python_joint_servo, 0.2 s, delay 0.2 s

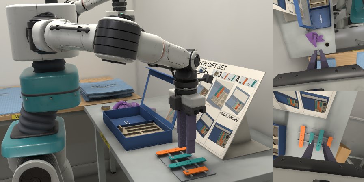R joints 89 66 -105 108 -95 75 35, 419 -330 66, 0 0 -100, 15 -99 0, 36. L joints 130 69 -106 113 112 -104 -40, 369 329 313, 0 0 -100, -100 -8 0, 12. Torso joints 386. Base. Camera 84 -1127 447, 23 95 -23, 97 -24 -4
right.servo_j([1.555, 1.144, -1.832, 1.891, -1.663, 1.311, 0.611])
right.gripper.move(0.036)
left.servo_j([2.274, 1.200, -1.847, 1.980, 1.955, -1.816, -0.693])
left.gripper.move(0.012)
torso.move(0.386)
base.move(0.000, 0.000, 0.000)

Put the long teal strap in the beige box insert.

right.servo_j([1.545, 1.153, -1.832, 1.882, -1.669, 1.302, 0.657])
left.servo_j([2.274, 1.197, -1.847, 1.981, 1.953, -1.818, -0.689])
